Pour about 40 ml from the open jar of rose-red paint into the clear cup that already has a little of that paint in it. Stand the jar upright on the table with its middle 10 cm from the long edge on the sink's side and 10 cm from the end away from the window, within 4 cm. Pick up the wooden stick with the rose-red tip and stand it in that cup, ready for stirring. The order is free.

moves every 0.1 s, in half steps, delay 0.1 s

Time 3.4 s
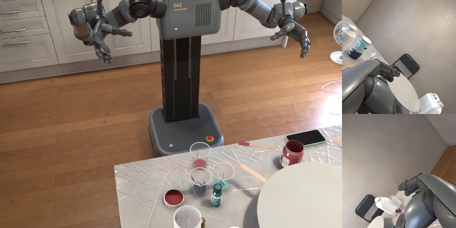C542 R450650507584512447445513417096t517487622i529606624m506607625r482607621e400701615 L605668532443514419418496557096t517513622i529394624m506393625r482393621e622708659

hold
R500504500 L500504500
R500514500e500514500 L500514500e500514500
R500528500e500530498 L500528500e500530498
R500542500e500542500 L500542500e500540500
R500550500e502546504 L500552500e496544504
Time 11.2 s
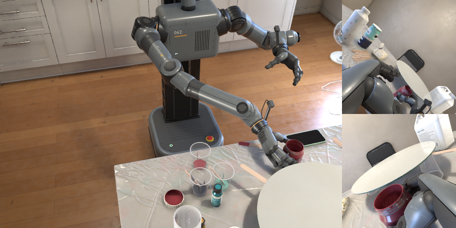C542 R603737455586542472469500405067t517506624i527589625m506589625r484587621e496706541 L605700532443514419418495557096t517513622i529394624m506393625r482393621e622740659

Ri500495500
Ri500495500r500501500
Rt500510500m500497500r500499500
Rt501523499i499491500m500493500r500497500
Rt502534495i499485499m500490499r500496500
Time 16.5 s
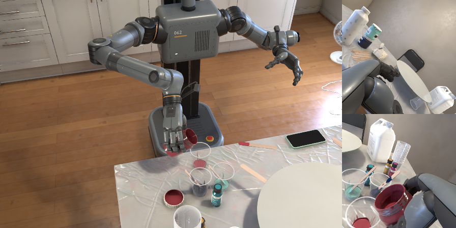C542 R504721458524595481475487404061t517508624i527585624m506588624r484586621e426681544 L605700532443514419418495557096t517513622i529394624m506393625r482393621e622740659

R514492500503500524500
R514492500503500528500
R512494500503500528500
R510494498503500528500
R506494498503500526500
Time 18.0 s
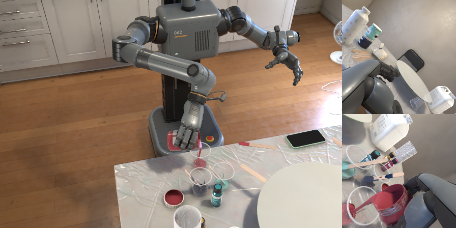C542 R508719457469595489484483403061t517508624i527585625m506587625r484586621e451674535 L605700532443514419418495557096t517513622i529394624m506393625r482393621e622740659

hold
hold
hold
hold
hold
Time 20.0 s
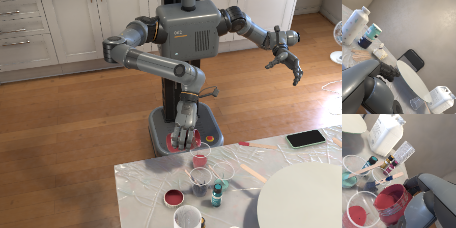C542 R507719458496599485479484403061t517508624i527585625m506587625r484586621e437677539 L605700532443514419418495557096t517513622i529394624m506393625r482393621e622740659

R490502502497500472500
R492502502497500478500
R494502502498500484500
hold
R500498502500500498500
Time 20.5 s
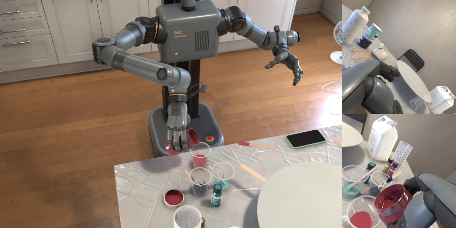C542 R506720458516597482476486404061t517508624i527585625m506587625r484586621e430679542 L605700532443514419418495557096t517513622i529394624m506393625r482393621e622740659

hold
hold
R498500500
hold
R498500500
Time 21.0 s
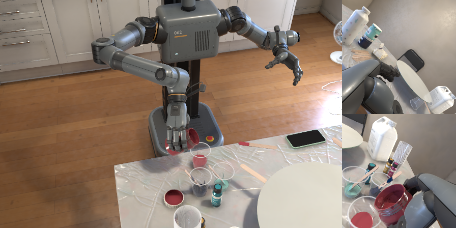C542 R506720458517597482476487404061t517508624i527585625m506587625r484586621e430680542 L605700532443514419418495557096t517513622i529394624m506393625r482393621e622740659

R498502500
hold
R500500500
hold
hold
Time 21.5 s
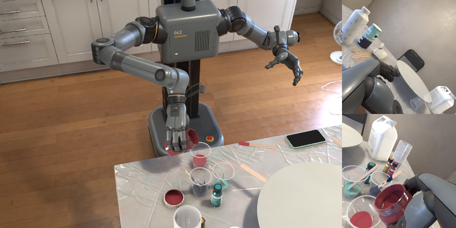C542 R505721458517597482476487404061t517508624i527585625m506587625r484586621e430680542 L605700532443514419418495557096t517513622i529394624m506393625r482393621e622740659

hold
hold
hold
hold
hold
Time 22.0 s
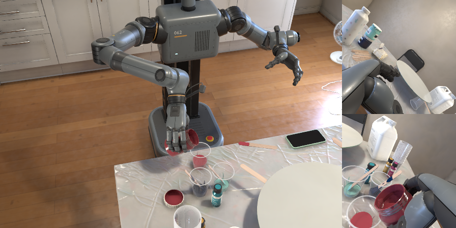C542 R506720458517597482476487404061t517508624i527585625m506587625r484586621e430680542 L605700532443514419418495557096t517513622i529394624m506393625r482393621e622740659

hold
R494500498500500496500
R486502494498500492500
R476506489496500486500
R468508485497500480500
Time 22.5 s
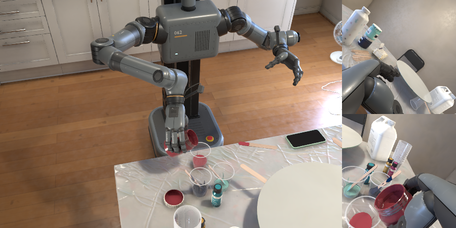C542 R504721457521596482476487404061t517508624i527585625m506587625r484586621e427681543 L605700532443514419418495557096t517513622i529394624m506393625r482393621e622740659

R459512481497500472500
R453514477497500468500
R451514475495500466500
R451514475495500464500
R451516477495500464500
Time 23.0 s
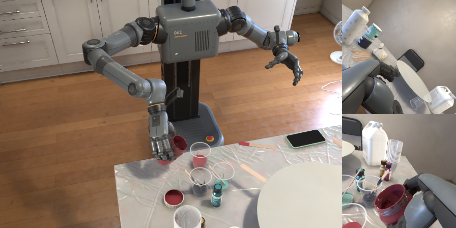C542 R493724451546586478473491404061t517508624i527585625m506587625r484586621e416687551 L605700532443514419418495557096t517513622i529394624m506393625r482393621e622740659

R449516477495500466500
R451516475495500466500
R451516475495502464500
R453518475495502464500
R453518475495500466500
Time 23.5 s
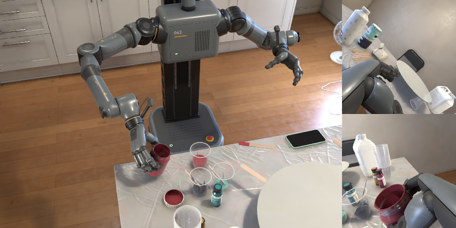C542 R482728445569568476471495404061t517508624i527585625m506587625r484586621e410694556 L605700532443514419418495557096t517513622i529394624m506393625r482393621e622740659

R457520477495500470500
R465520481497500474500
R476522487497500482500t504534494m500489499
R486524494498502488500
R494522498498502494500
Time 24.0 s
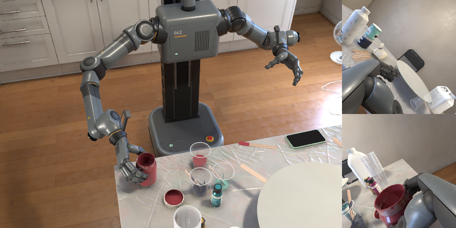C542 R472733439584547474470500404061t517508624i527585625m506587625r484586621e411713559 L605700532443514419418495557096t517513622i529394624m506393625r482393621e622740659

R498518500
R500514500
R500510500
hold
hold
